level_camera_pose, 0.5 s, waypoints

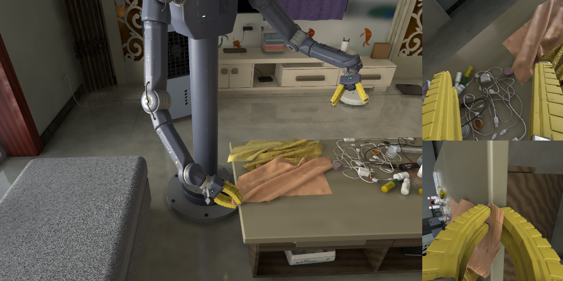R 109 938 928, 83 53 -15, -53 85 10, 8. L 640 658 1280, -24 51 -82, -85 30 43, 110. Camera 1455, 0 56 83, 100 1 0
R527735482583553485447585510008 L660665570476551418415530543110

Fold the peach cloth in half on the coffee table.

R528735482584553485448585510003
